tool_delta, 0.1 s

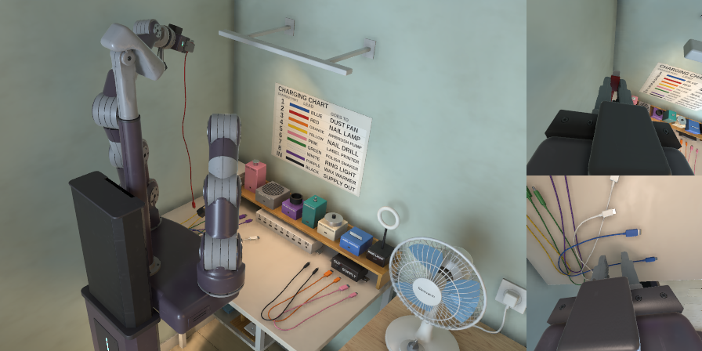R -93 1052 1390, -4 99 17, 71 15 -69, 26. L -227 480 1617, 39 42 82, 87 10 -47, 15. Base. Camera 1154, 2 51 86, 100 -4 0

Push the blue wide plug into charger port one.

R509509506493507534500 L500500500500500500485 B500500500
